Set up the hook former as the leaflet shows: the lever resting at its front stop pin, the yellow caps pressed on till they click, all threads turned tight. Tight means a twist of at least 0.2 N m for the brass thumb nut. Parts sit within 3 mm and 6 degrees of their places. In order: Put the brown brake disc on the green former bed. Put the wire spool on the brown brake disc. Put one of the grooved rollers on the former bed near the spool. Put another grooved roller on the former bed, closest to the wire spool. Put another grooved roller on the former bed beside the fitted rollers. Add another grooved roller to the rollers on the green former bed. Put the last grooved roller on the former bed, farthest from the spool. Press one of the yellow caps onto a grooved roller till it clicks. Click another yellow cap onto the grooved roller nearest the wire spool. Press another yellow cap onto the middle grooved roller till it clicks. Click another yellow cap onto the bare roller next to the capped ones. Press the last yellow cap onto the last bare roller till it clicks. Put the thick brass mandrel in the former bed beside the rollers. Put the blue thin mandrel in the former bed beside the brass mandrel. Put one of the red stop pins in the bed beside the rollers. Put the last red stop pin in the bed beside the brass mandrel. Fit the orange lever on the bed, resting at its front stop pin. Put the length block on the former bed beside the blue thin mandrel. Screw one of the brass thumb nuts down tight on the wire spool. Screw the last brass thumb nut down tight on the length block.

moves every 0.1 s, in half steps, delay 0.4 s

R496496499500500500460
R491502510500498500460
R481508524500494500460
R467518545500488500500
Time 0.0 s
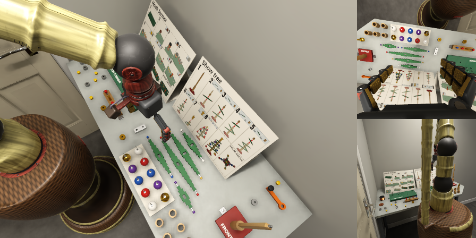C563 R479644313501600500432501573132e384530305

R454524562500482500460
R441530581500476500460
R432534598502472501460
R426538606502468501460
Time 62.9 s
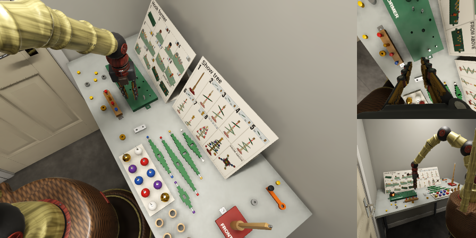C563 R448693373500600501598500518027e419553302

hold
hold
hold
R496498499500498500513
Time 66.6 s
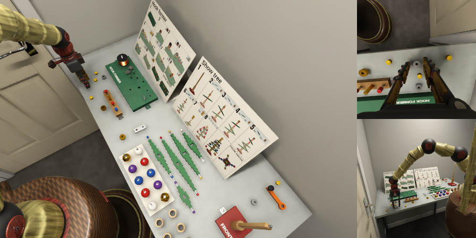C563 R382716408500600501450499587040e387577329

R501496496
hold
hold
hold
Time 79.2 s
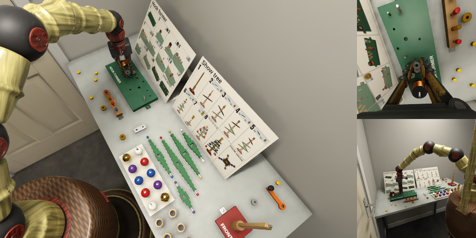C563 R438705417500600500407500462021e416579329

hold
R501496498
hold
hold
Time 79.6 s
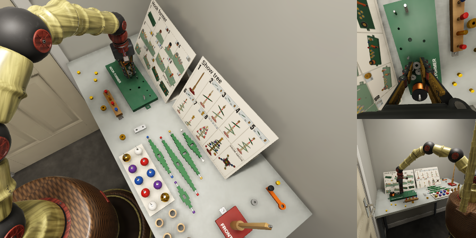C563 R439706416500600500408500460021e417579330

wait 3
R501500496
R501504496
R501506496
R501504498
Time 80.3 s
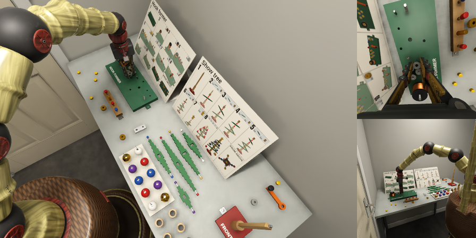C563 R439706416500600500408500460021e417579330

R501504498
R499504496
R499504496
R499502496
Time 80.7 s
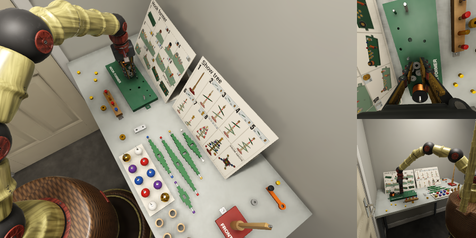C563 R439708416500600500408500460021e417581330

hold
R501498496
hold
R502498499
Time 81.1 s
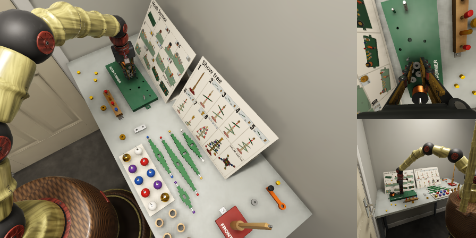C563 R439709416500600500408500460021e417581331

R500500500
hold
R497500497
hold
R497500495
R500502494
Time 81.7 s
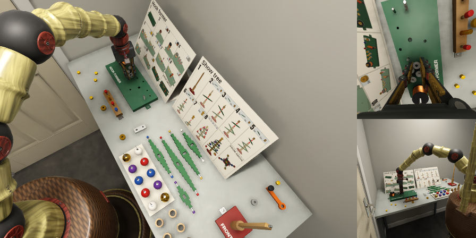C563 R440709416500600500408500460021e417582331

R499504496
R499508496
R499512496
R501496496
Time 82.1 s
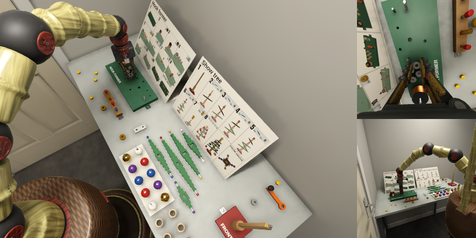C563 R439709416500600501408501460021e417581331

hold
hold
hold
hold
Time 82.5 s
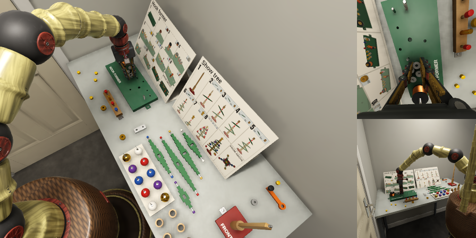C563 R439709416500600501408500460021e417582331

hold
R499496496
hold
R497496495
hold
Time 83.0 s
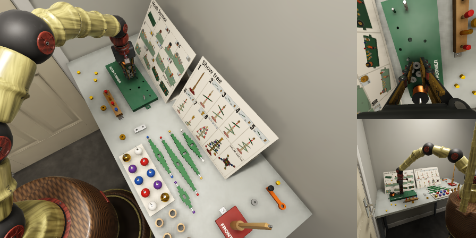C563 R439709416500600500408500460021e417581331

hold
R501496498
hold
R499496498
hold
R499496496
R500496494
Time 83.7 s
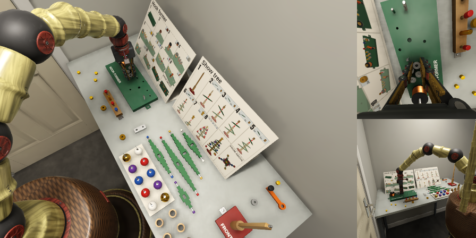C563 R439710416500600500408500460021e417581331

R502498494
R503498497
hold
R501496498
R499498498
R499502498
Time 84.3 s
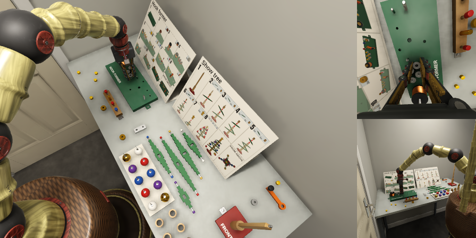C563 R439710416500600501408500460021e417581330

R499504496
R499506498
R499506498
R501506496
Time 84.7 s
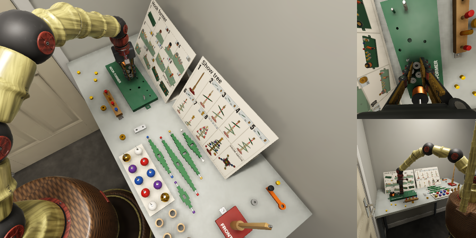C563 R439710416500600500408500460021e417582331

hold
hold
hold
R499498498500500500510
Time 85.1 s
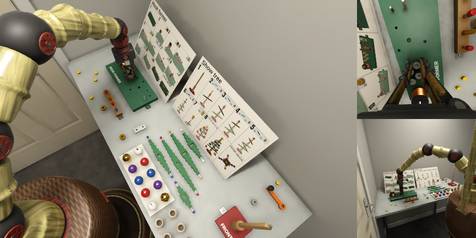C563 R439712416500600500408500460021e417583331

R499498498500500500506
hold
hold
hold
hold
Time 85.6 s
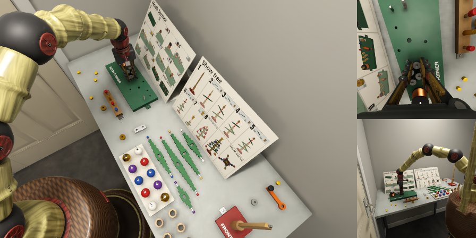C563 R439712416500600501408500460021e417583331

R501490496
R501482496
R501472498
R499464498
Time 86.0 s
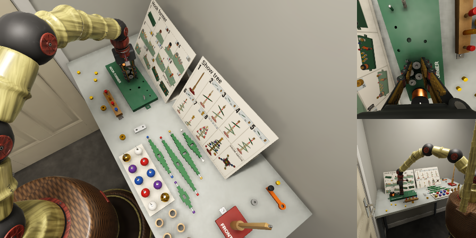C563 R439713416500600500408500460027e417583331

R500462492500500500513
R505464474
R513468452
R519470431
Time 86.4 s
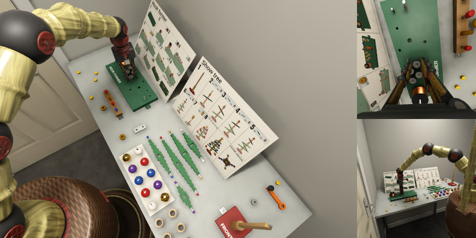C563 R439708416500600501408500460027e417580330

R527472410
R535474389498498499500
R542476377
R548480372
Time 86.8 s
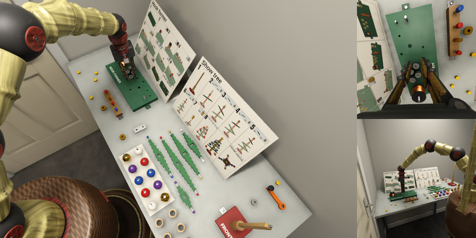C563 R442702407500600501408501460033e418572323

R552482373496500499500
R555482376
R558482379496498499500
R562484380496498499500
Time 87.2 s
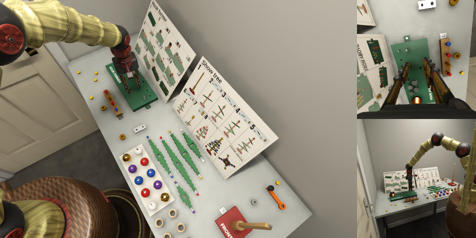C563 R450698383501600501409501459040e421559309

R568484382
R571486385496498499500
R577488386
R580488389
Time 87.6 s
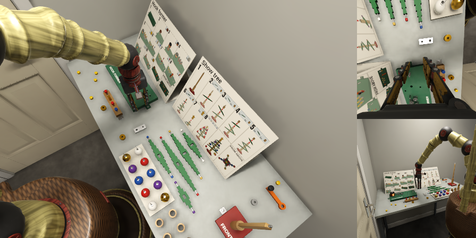C563 R462695358501600500409501458040e425551294

R586488393497500497500
R588490398
R592490401497498497500
R597492404
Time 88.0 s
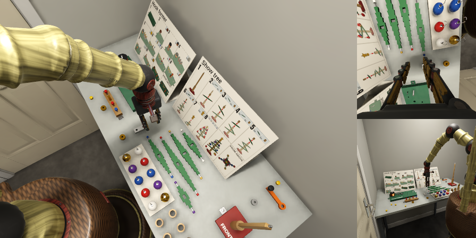C563 R478693334501600499410500457040e430547281

R600494407496500499500
R604496410494500498500
R606498415
R612500419497498497500
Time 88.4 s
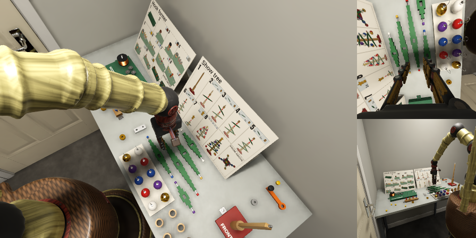C563 R497691313502600498410501456040e438546272

R612504423
R616506426
R617510431497498497500
R619514435
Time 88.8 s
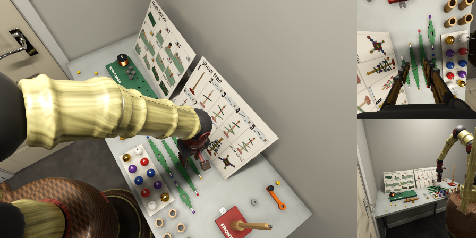C563 R519691296502600496410500456040e449549266

R620520440497500495500
R624526443497500495500
R618530449
R603534458497498497500
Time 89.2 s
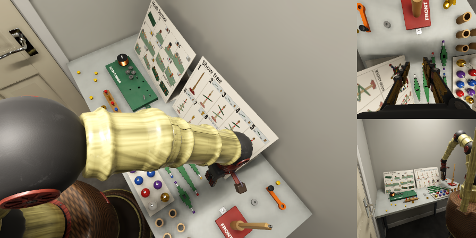C563 R543694281502600495411499455040e464558261

R583534469
R562532478
R539526486
R519516493
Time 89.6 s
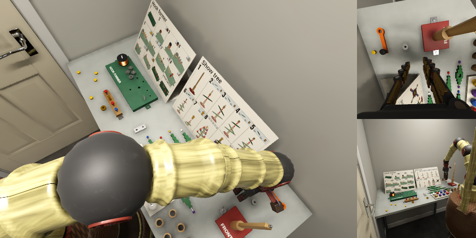C563 R567701270502600494411499455040e480572257

R504506499
hold
R498498501
hold
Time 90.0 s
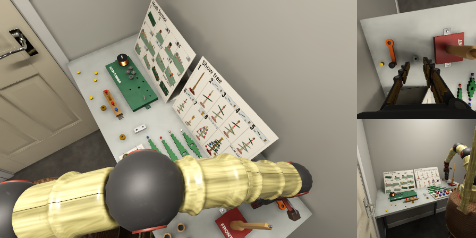C563 R577707266503600493411499454040e486581256

hold
hold
hold
R495494503
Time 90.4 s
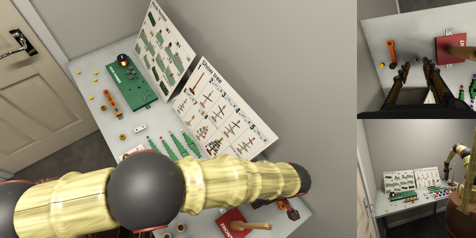C563 R577707266504600493411500454040e487581256

R493494502
hold
hold
hold
R499506498
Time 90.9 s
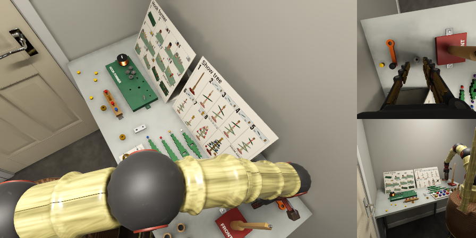C563 R577707267504600493411500454040e486581256

R499518496
R499526496
R499528496501500498500
R499528496
R497524495501500498460
